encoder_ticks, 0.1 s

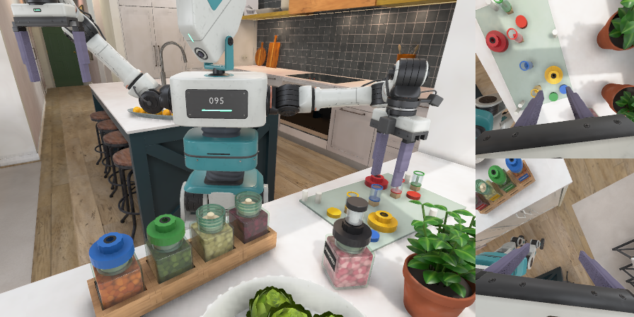R joints -5 136 34 81 -43 115 -161, 343 -376 408, 0 0 -100, 0 -100 0, 128. L joints 126 82 -106 100 -81 109 -49, 377 472 168, 0 0 -100, 92 38 0, 58. Torso joints 392. Base. Camera 1068 134 500, -92 -6 -39, -7 100 0
1988,3596,2440,2966,1555,3360,213,128,3480,2982,844,3187,1122,3285,1492,58,392,0,0,2048

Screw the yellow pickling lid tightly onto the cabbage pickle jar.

1988,3597,2440,2964,1555,3361,212,128,3469,3011,834,3208,1107,3265,1779,58,391,0,0,2048
